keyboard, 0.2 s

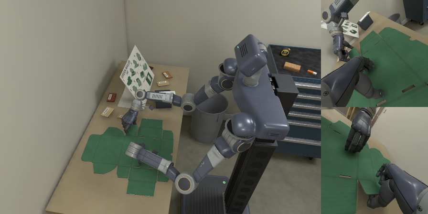R -165 1215 1098, -10 98 -16, -50 -19 -85, 30, tips 16 16 107, 16 78 108, 6 43 74, -10 40 66, -22 39 59. L -83 1224 905, -1 100 1, -10 1 -100, 73, tips 15 -3 124, 21 -91 125, 4 -91 125, -12 -92 122, -27 -92 108. Base. Camera 1241, 1 68 74, 100 -2 0

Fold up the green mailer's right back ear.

R> a2 r16 s21 x1 L> x3
